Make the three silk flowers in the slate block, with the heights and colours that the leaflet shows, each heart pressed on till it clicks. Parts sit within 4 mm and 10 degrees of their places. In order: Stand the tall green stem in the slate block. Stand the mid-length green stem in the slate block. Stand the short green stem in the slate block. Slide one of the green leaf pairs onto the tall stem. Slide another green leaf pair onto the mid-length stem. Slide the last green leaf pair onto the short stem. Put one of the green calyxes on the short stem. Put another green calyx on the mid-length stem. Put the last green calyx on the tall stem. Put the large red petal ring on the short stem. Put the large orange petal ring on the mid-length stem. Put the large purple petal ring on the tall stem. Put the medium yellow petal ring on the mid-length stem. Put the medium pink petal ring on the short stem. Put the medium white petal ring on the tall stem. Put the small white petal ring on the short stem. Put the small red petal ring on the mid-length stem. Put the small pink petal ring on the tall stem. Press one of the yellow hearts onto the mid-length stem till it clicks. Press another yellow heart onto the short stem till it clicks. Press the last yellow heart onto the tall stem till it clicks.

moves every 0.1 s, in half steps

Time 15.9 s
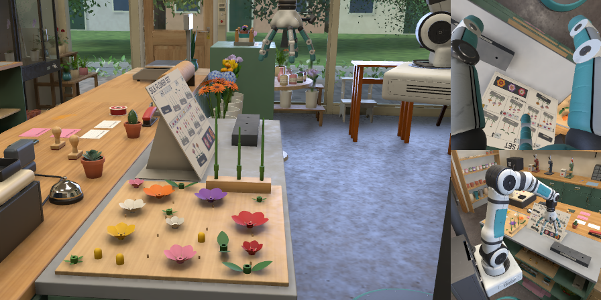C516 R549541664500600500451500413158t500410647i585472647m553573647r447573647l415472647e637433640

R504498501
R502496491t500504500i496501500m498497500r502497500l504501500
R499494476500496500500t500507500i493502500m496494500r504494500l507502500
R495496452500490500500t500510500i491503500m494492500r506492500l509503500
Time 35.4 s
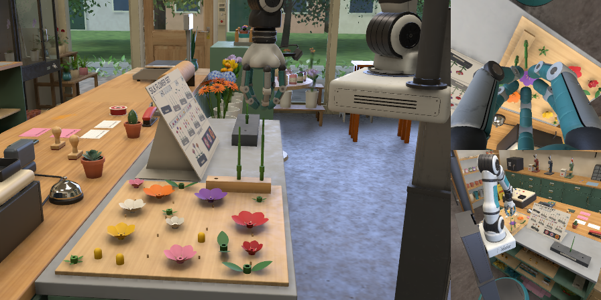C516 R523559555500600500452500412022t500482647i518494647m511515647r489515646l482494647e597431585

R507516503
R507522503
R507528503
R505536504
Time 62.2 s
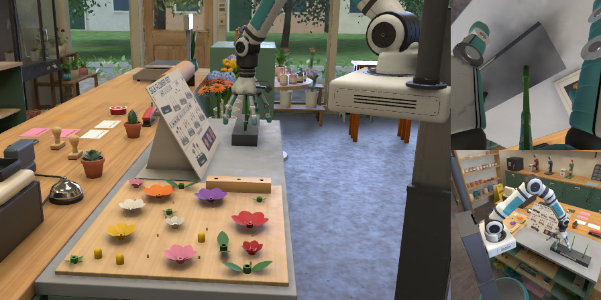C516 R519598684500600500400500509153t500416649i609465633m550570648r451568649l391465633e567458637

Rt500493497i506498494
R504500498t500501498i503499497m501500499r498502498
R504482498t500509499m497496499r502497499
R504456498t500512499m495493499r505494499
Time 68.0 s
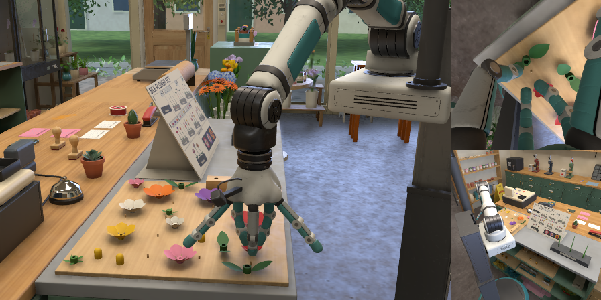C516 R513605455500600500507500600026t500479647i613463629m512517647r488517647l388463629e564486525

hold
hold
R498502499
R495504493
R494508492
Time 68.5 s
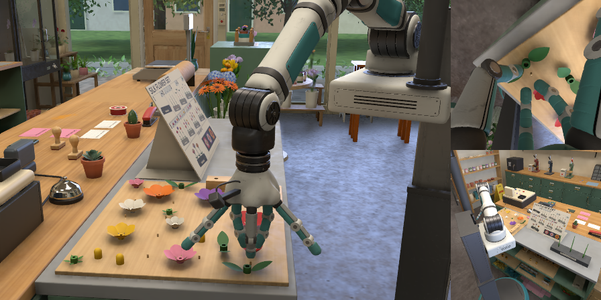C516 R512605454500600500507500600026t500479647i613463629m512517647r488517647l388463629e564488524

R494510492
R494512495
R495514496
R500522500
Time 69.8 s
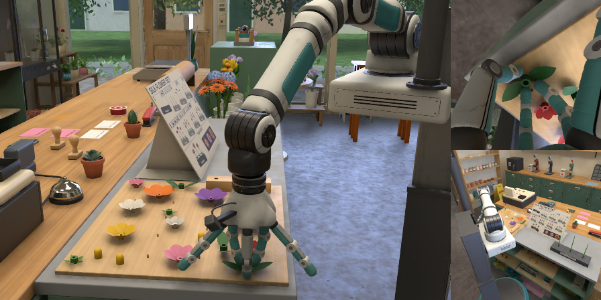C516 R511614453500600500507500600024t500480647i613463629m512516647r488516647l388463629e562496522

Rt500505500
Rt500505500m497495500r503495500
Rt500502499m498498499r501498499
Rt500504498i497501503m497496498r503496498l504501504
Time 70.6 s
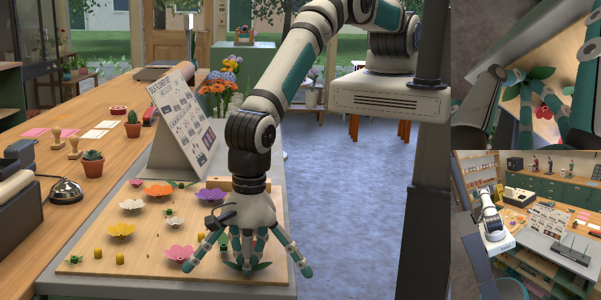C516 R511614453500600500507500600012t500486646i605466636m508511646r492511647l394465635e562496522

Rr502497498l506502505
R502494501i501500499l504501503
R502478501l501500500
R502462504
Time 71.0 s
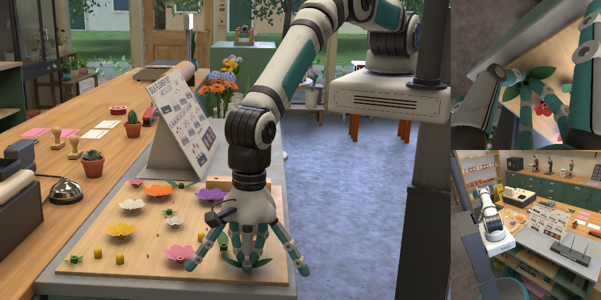C516 R511612453500600500507500600011t500486646i601467639m508511646r492511646l399467639e563495523

R502458507i503499498l500501500
R501464514l503501502
R503470538500496500500
R503472569500494500500
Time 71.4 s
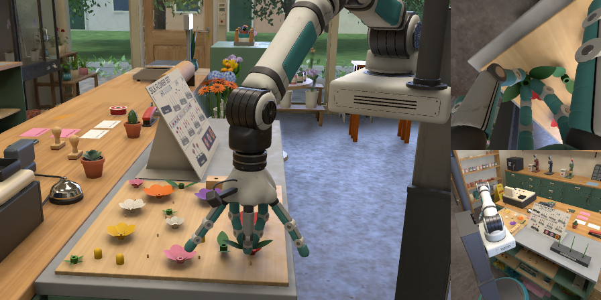C516 R511605458500600500505500600011t500486646i604467637m508511646r492511646l401468640e563487525

R503466598500492500500
R505464617500488500500
R506466626503486500500
R505466627503484500500
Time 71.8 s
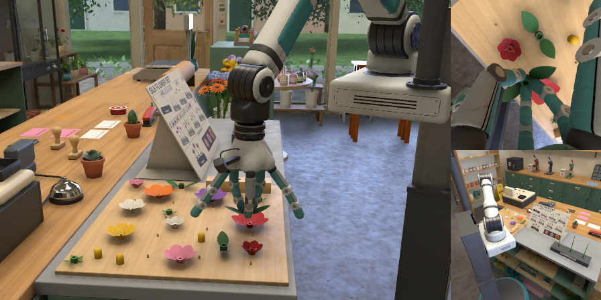C516 R512598483500600500496500600011t500486646i604466637m508511646r492511646l402468640e564468537

R505468627501482498500
R506468629501482498500
R506468629503480500500
R506468626503478500500
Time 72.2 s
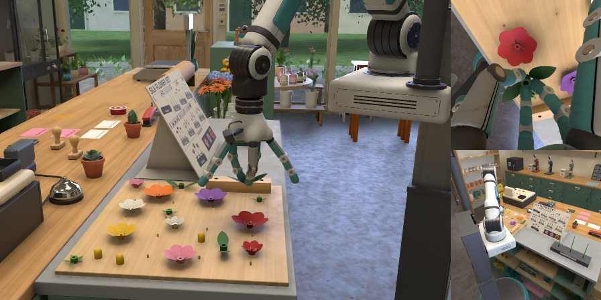C516 R513591511500600500481500598011t500486646i604466637m508511646r492511646l402468640e567454552

R506470626501478498500
R505470627500478500500
R505470627502476501500
R505470627503476500500
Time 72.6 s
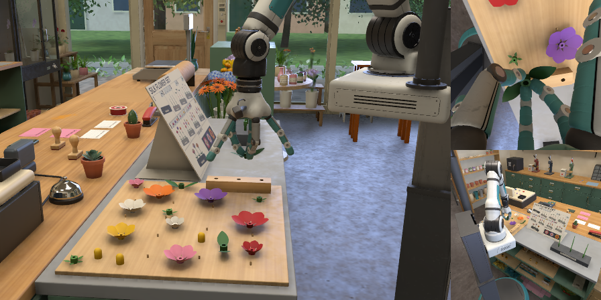C516 R514585538500600499464500593011t500486646i604466637m508511646r492511646l402468640e571444568

R506472629503476500500
R506472629503474500500
R506472626503474500500
R505470627503474500500
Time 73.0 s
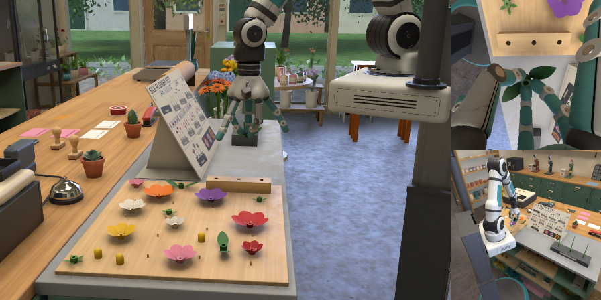C516 R515579566500600500447500585011t500486646i604466637m508511646r492511646l402468640e577438581

R505470627503472500500
R505472627503472500500
R505472627503474500500
R506472629503474500500t500503499m498497498r501497498
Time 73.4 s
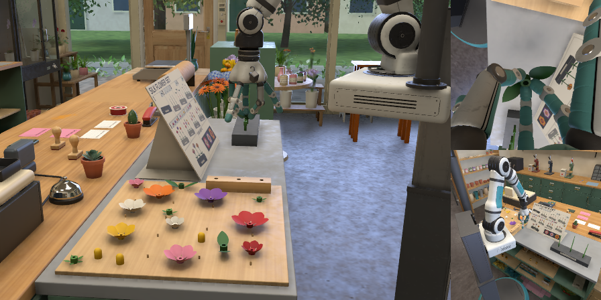C516 R516574590500600500433500574011t500486646i604466637m508511646r492511646l402468640e584435591

R506472629503474500500
R503472629503474500500
R503472629503474500500
R503472629503474500500
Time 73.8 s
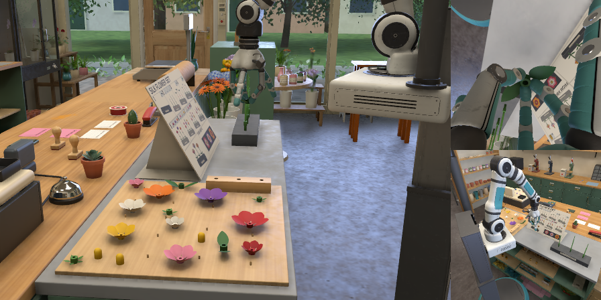C516 R517567621499600500418499557011t500486646i604466637m507511646r492511646l402468640e587434599

R503474629503476500500
R505474630503476500500
R505474630503476500500
R505474630503478500500
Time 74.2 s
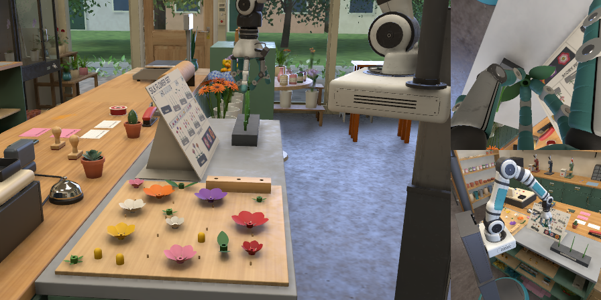C516 R518562649499600501409499541011t500486646i604466637m507511646r492511646l402468640e587435606

R504474632500480500500
R504474632500480500500
R505474630503482500500
R506476629503482500500
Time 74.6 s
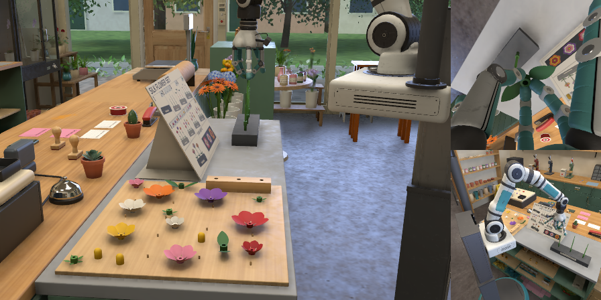C516 R518557673499600500404499529011t500486646i604466637m507511646r492511646l402468640e584439617

R506476629503484500500
R505478627503486500500
R505482620502488501500
R507486609502490501500t500504498m499498499r501498500
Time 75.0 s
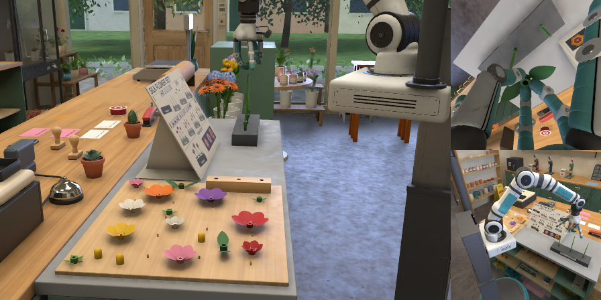C516 R520553704499600500402499518011t500486646i604466637m507511646r492511646l402468640e580446631

R505492579
R504498549503496500500
R502500520
R502498504
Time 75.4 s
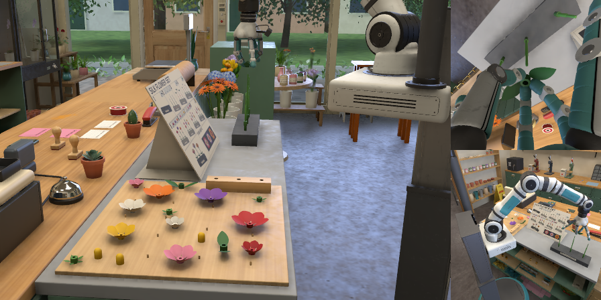C516 R520553713499600501401499515012t500486646i604466637m508511646r491511647l402468640e578451638

hold
R501498498
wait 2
R503498497r501497498
hold
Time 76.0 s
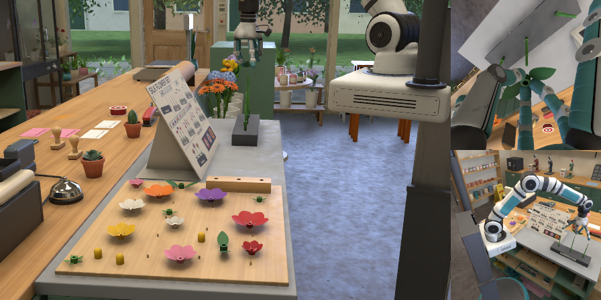C516 R520553713499600501401499515011t500486646i604466637m508511646r491511647l402468640e578451638

hold
hold
R504504495
R506512492
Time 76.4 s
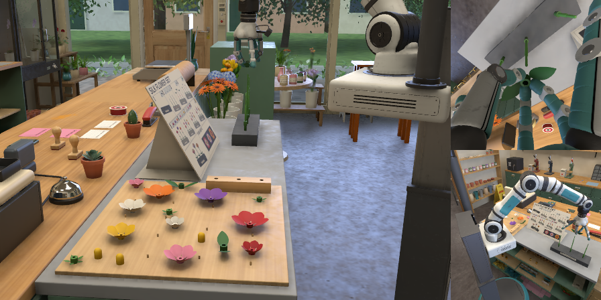C516 R520553713499600501401499515011t500486646i604466637m508511646r491511646l402468640e578451637

R508516491
R506518492
R504520495
R503520497
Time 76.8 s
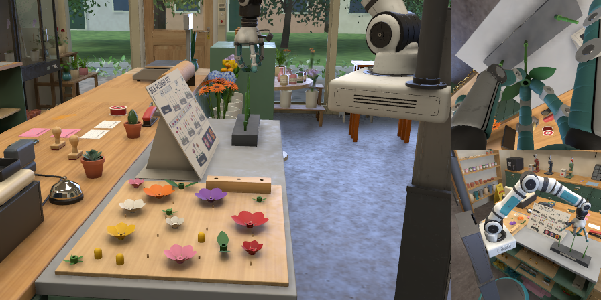C516 R521557712499600501401499515011t500486646i604466637m508511646r491511646l402468640e578451638

R501518498
R501520498
R503528500
R503534500
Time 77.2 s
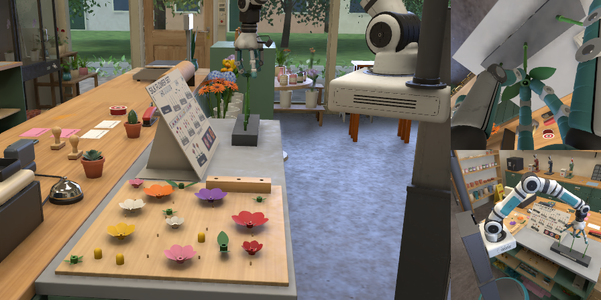C516 R521563711499600501401499515011t500486646i604466637m508511646r491511646l402468640e577453639

R501532498
R501528498
R501522498
R503520500
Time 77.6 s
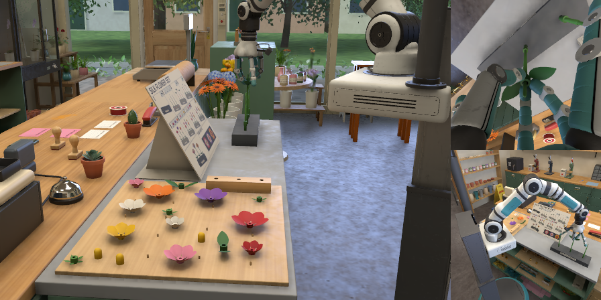C516 R521569712499600501401499515011t500486646i604466637m508511646r491511646l402468640e576455641

R504518498
R504520498501500506500
R504526498503500525500
R508530496506500543500
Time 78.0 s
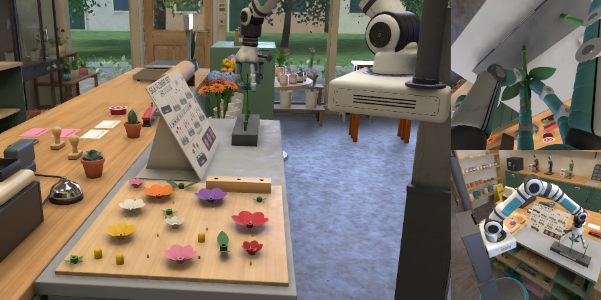C516 R521575711491600502401491515011t500486646i604466637m508511646r491511646l402468640e577455642

R513530497508500548500
R511530499507500542500m499499499r502498498
R508530499505500538500
R508530499505500535500
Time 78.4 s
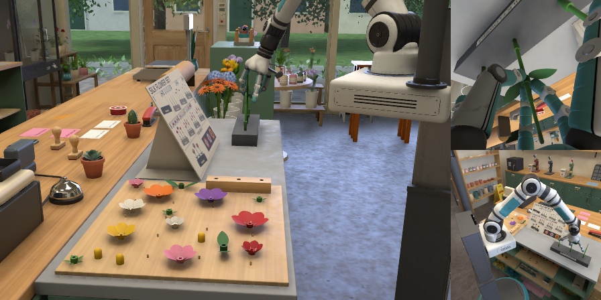C516 R522581711461592506409460514012t500487646i604466637m508512646r491512647l402468640e583453643

R508532499506500531500
R506534499505500519500r503495498
R503534500
R500534497
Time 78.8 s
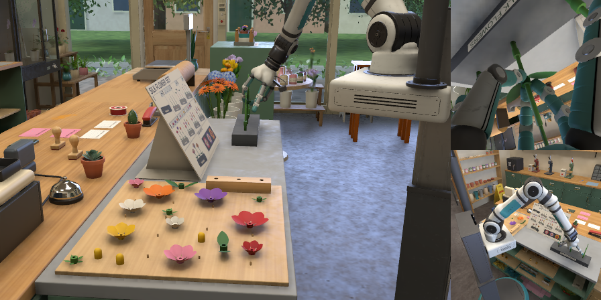C516 R522588712448585509416447513013t500487645i604466637m508512647r491513647l402468640e585457648

R500534497
R501536498
R503532500
R501522498
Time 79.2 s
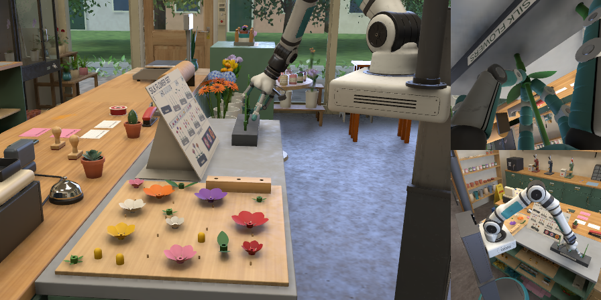C516 R522596711448585509416447512013t500487645i604466637m508512647r492513647l402468640e583461652

R501510498
R501504498t500502499m497497498r503494496
hold
hold
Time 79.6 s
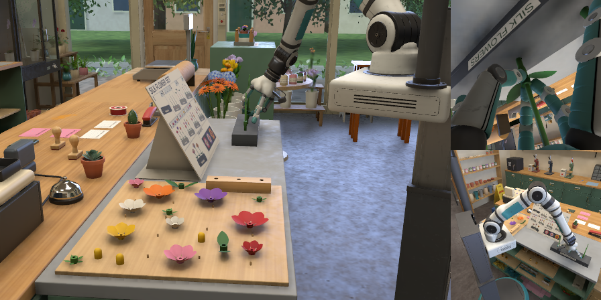C516 R522598712448585509416447512012t500487645i604466637m508512646r492513647l402468640e583462652

hold
Rt500501500m498498499r502496498
Rm499499500r501499500
Rt500499500m500501500r500501500
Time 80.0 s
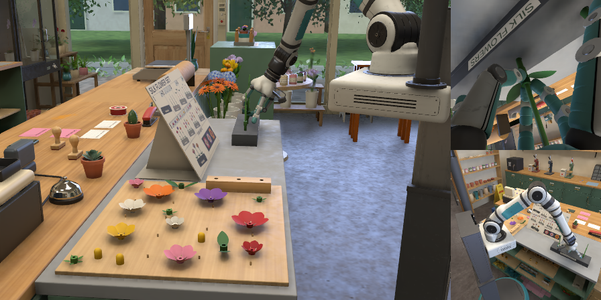C516 R522598711448585509416447512013t500487646i604466637m508512647r491513647l402468640e582462652

Rm501501500
Rr499500499
Rt500499500m501501500r499501500
Rt500496500m502502500r498502500
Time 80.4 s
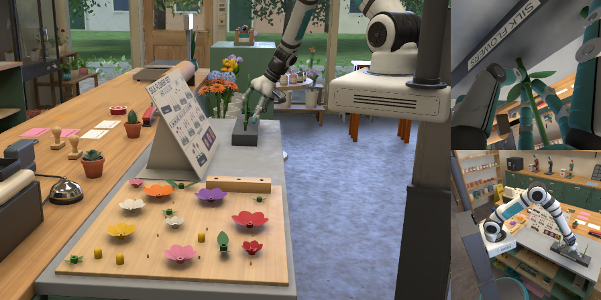C516 R522598712448585509416447512016t500486646i604466637m509514647r490514647l402468640e582462652

Rt500493500i503499498m503504499r497504499l495499497
Rt500495501i505498495m503503500r498503500l491497493
Rt500497501i505498496r498502500l489497492
Rr499500500l491497492
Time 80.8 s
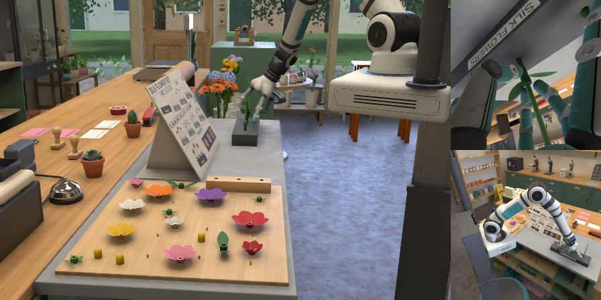C516 R522598712448585509416447512025t500480646i606466636m512517646r488517647l394466635e582462652

Rl494498495
Ri504499497l496499497
Ri504499497
Ri504499496
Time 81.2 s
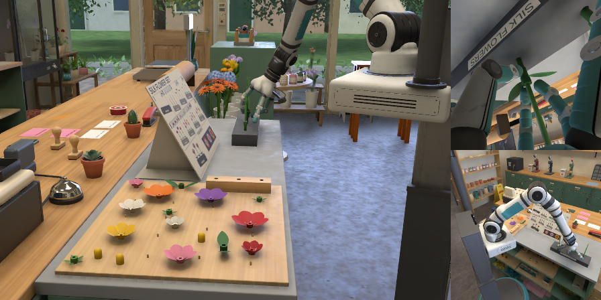C516 R522598712448585509416447512026t500479647i610465632m512517647r488517646l388464630e582462652

R501494498i503499497l499500499
R501476498i503499497
R501452498l498499498
R501424498
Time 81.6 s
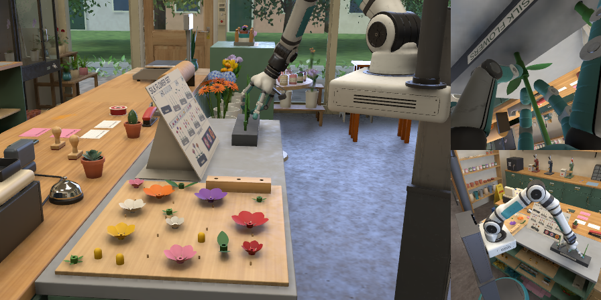C516 R522593712448585509416447512026t500479647i610464631m512517647r488517646l388464631e584459650

R501404498i503499497
R501396498
R501396498
R501398498
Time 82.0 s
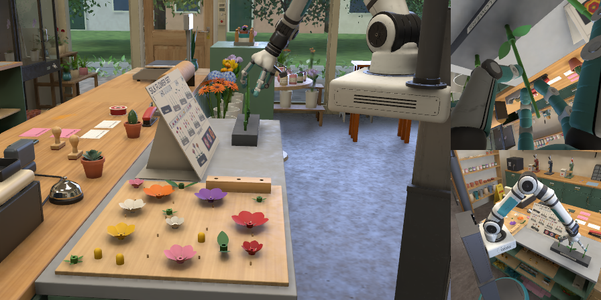C516 R522574711448585509416447512026t500479647i611464631m512517647r488517646l387463629e589448640

R501408498
R501434496
R503460487
R504480460498504499500
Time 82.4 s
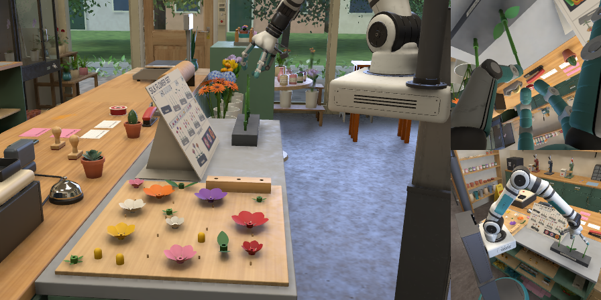C516 R522557710448585509416447512026t500479647i611464631m512517647r488517646l387463629e593442632

R507490428498510496500
R511496395499514494500
R510502374498518493500
R508508367496524492500
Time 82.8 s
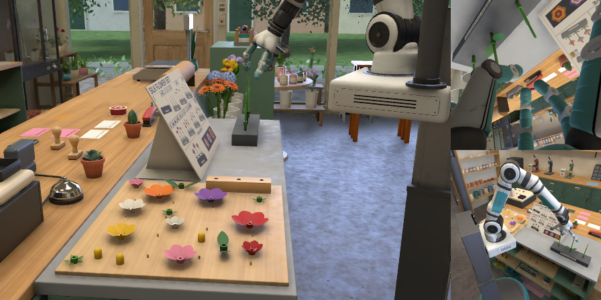C516 R524556690453587513416451522026t500479647i611464631m512517647r488517646l387463629e597435617

R505512370496526492500
R503512392496522492500
R503510414496518492500
R501508426495518493500
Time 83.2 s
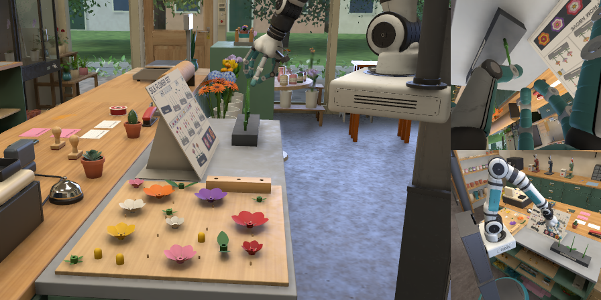C516 R525559666461590519418456537026t500479647i611464631m512517647r488517646l387463629e601431603

R501508429495518493500
R500510430495518493500
R497510433494520495500
R497510433494520495500
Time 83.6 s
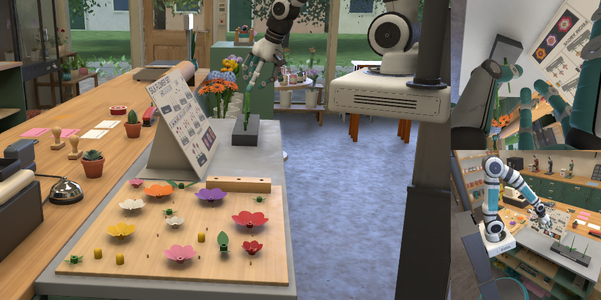C516 R524561651468592521422461549026t500479647i611464631m512517647r488517646l387463629e604430598

R497510431495520493500
R497512425495522493500
R495516421494524495500
R491518410491528495500
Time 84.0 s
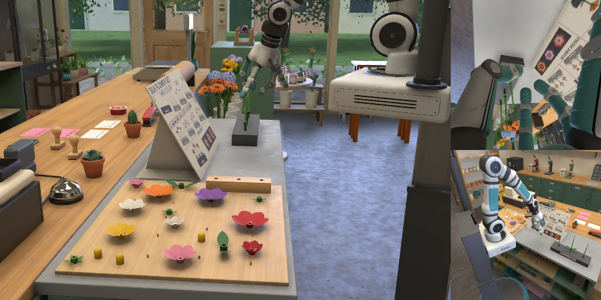C516 R523564635476594523429466562026t500479647i611464631m512517647r488517646l387463629e603430595

R486524393488534493500
R481528381486538491500
R474534376486538491500
R469536377485538493500
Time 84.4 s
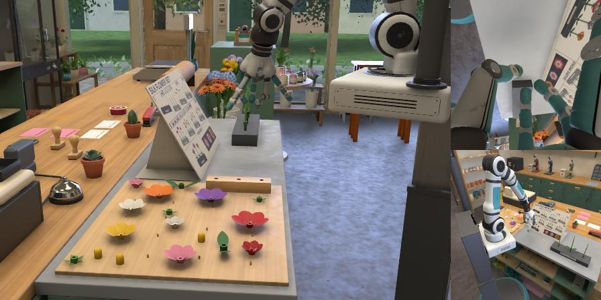C516 R519570610487597521447476581026t500479647i611464631m512517647r488517646l387463629e593432593

R466538380485538493500
R460542385484538495500
R450546390483536496500
R440550397484536497500
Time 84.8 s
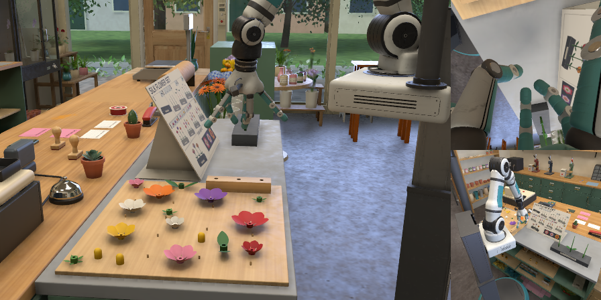C516 R510580584497599514471486595026t500479647i611464631m512517647r488517646l387463629e576438585

R429554406486534499500
R418558418486530499500
R408562433486526501500
R403562452487524503500
